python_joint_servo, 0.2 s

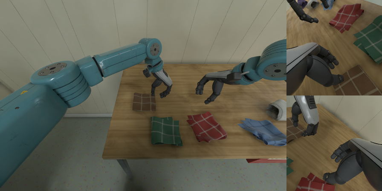R joints 108 70 -82 123 -103 70 -126, 511 -249 923, -10 16 -98, 99 10 -8, 44, tips 15 17 124, 21 76 125, 4 77 125. L joints 104 -4 -83 53 96 -76 -32, 576 -72 871, -2 26 -97, -5 96 26, 29, tips 14 -25 125, 21 -69 126, 4 -69 126. Torso joints 173. Base. Head 0 45. Camera 211 0 1227, 71 0 -71, 0 -100 0
right.servo_j([1.878, 1.214, -1.439, 2.150, -1.793, 1.223, -2.198])
right.gripper.move(0.044)
right.move_thumb(0.015, 0.017, 0.124)
right.move_index(0.021, 0.076, 0.125)
right.move_middle(0.004, 0.077, 0.125)
left.servo_j([1.809, -0.062, -1.451, 0.925, 1.681, -1.330, -0.551])
left.gripper.move(0.029)
left.move_thumb(0.014, -0.025, 0.125)
left.move_index(0.021, -0.069, 0.126)
left.move_middle(0.004, -0.069, 0.126)
torso.move(0.173)
base.move(0.000, 0.000, 0.000)
head.move(0.000, 0.784)

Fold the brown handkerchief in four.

right.servo_j([1.879, 1.213, -1.439, 2.150, -1.792, 1.225, -2.197])
right.move_middle(0.004, 0.077, 0.126)
left.servo_j([1.815, 0.026, -1.416, 1.063, 1.713, -1.289, -0.506])
left.move_thumb(0.015, -0.024, 0.125)
